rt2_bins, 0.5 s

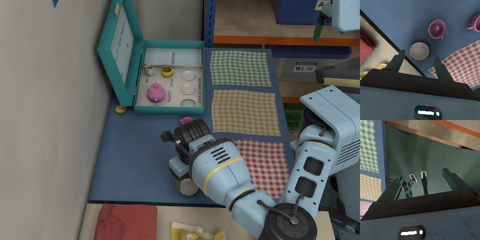R 478 -140 166, 0 0 -100, 0 -100 0, 110. L 202 568 58, 5 0 -100, 21 -98 1, 74. Base. Camera -297 833 948, 60 -28 -75, -43 -90 0

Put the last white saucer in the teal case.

0 128 128 128 128 128 128 0 128 128 122 128 128 128 83 128 128 128
